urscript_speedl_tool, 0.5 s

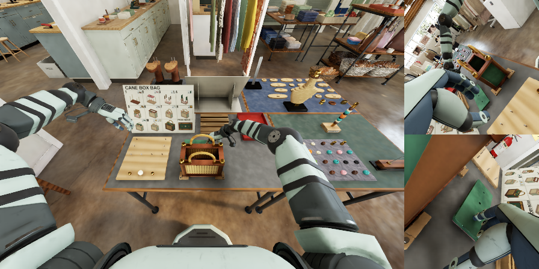R 71 670 468, 0 100 0, -99 0 17, 61, tips 12 -11 103, 13 88 104, 5 37 63, -9 33 55. L -330 433 390, 18 98 -4, -97 18 14, 30, tips 12 -18 104, 20 -60 105, 6 -61 105, -9 -34 56. Base. Head 0 50. Camera 683, 0 77 63, 100 0 0

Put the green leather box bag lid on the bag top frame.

speedl(in_tool([-0.009, -0.088, 0.006, 0.00, 0.00, 0.00]), a=5) # right
rq_move(63) # right
set_thumb([0.000, 0.000, 0.000]) # right
set_index([0.000, 0.000, 0.000]) # right
set_middle([0.000, 0.000, 0.000]) # right
set_ring([0.000, 0.000, 0.000]) # right
speedl(in_tool([0.000, 0.000, 0.000, 0.00, 0.00, 0.00]), a=5) # left
rq_move(160) # left
set_thumb([0.000, 0.000, 0.000]) # left
set_index([0.000, 0.000, 0.000]) # left
set_middle([0.000, 0.000, 0.000]) # left
set_ring([0.000, 0.000, 0.000]) # left
set_base([0.000, 0.000, 0.000])
set_head([0.00, 0.00])
